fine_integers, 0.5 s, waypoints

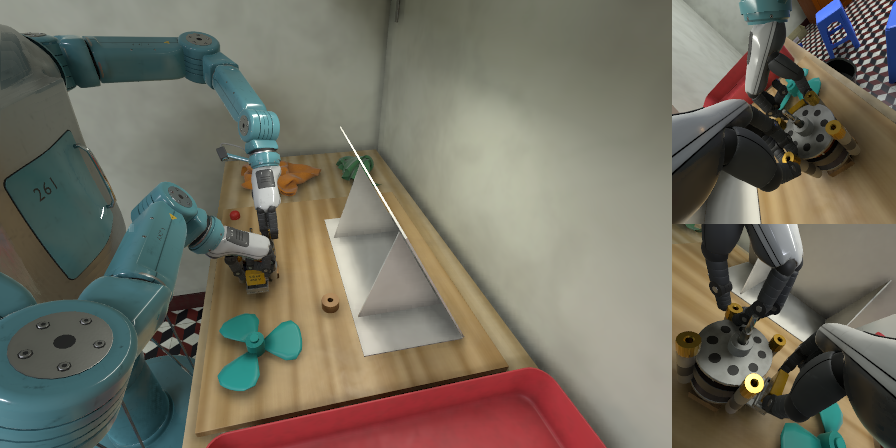R 420 -65 82, 0 15 -99, 100 -3 0, 18, tips 15 23 125, 15 68 125, 6 45 63. L 453 31 111, 1 0 -100, -8 100 0, 7, tips 15 -35 124, 23 -57 125, 6 -57 125. Base. Camera 482 -548 547, 16 79 -60, 98 -20 1
41952,-6470,8221,-21740,-21078,-1663,1838,1465,2314,12451,1476,6833,12542,620,4469,6255,45334,3055,11114,-1305,31338,-10,750,1475,-3468,12359,2319,-5742,12499,582,-5693,12481,0,0,0

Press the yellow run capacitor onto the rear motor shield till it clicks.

42008,-6677,7917,-20940,-20688,-3829,286,1568,4014,12051,1675,5233,12142,618,4472,6246,45296,3065,10982,-1271,31371,37,0,1401,-6071,11258,2055,-4323,11897,548,-4481,11868,0,-3,0
